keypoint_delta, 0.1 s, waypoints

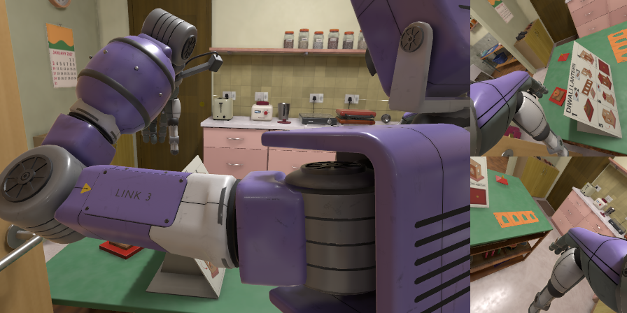R 541 189 910, 0 100 0, -47 0 88, 96, tips 15 -12 123, 21 106 124, 4 106 125, -13 107 122. L -141 138 623, 0 100 0, 47 0 -88, 96, tips 15 12 123, 21 -106 124, 4 -106 125, -13 -107 122. Base. Camera 1303, 1 25 97, 100 -2 0

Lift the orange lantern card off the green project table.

R501499500500500500500501500 L501500501499500499499500499 B501496499
